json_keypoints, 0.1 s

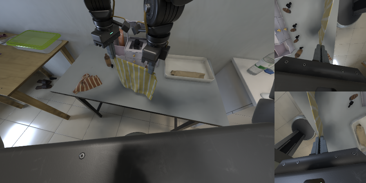R 402 -94 274, 0 1 -100, 83 -55 0, 4. L 515 76 274, -1 0 -100, -83 55 1, 2. Base. Head -5 58. Camera 123 -10 558, 53 -4 -85, -9 -100 0
{"right": {"points": [401.6, -94.7, 394.2, 391.8, -87.3, 274.3, 411.6, -100.4, 274.2]}, "left": {"points": [516.0, 76.1, 394.0, 505.6, 82.7, 274.2, 524.2, 70.3, 273.9]}, "base": [0.0, 0.0, 0.000], "head": [-0.089, 1.010]}

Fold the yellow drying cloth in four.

{"right": {"points": [398.3, -91.7, 394.8, 390.3, -86.4, 274.7, 406.9, -97.5, 274.8]}, "left": {"points": [513.7, 81.2, 394.9, 505.1, 87.1, 274.9, 521.8, 76.0, 274.8]}, "base": [2.2, 0.0, -0.008], "head": [-0.090, 1.010]}
